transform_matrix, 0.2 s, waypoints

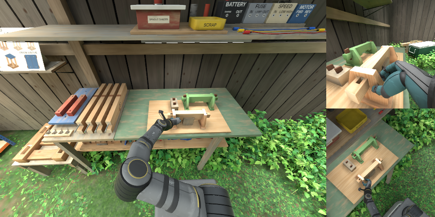R 546 62 95, 75 1 -66, 1 -100 0, 14, tips 13 26 104, 19 52 105, 4 53 106. Base. Camera 22 158 699, 73 -2 -69, -3 -100 0
matrix: 0.663 0.010 0.748 0.546 0.003 -1.000 0.011 0.062 0.749 -0.005 -0.663 0.095; gripper: 0.014; thumb: 0.013 0.026 0.104; index: 0.019 0.052 0.105; middle: 0.004 0.053 0.106
base: 0.000 0.000 0.000

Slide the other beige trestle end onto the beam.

matrix: 0.663 0.007 0.749 0.546 0.002 -1.000 0.008 0.062 0.749 -0.003 -0.663 0.095; gripper: 0.015; thumb: 0.013 0.025 0.104; index: 0.019 0.053 0.105; middle: 0.004 0.054 0.106
base: 0.000 0.001 -0.001
